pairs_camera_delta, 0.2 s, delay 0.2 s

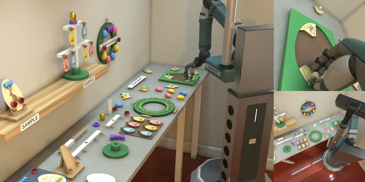R 369 -92 2843, -2 90 43, -58 -36 73, 17, tips 15 31 124, 24 64 126, 6 63 125. Base. Camera 1046, 1 -92 -39

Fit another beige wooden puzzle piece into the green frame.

position x=+1 y=-12 z=-5 rotation rx=+0.0 ry=-0.1 rz=+0.0 grip=-1 thumb thumb_x=+0 thumb_y=+0 thumb_z=+0 index index_x=+0 index_y=-1 index_z=+0 middle middle_x=+0 middle_y=+0 middle_z=+0 | base forward=+0 left=+0 turn_left=+0.0
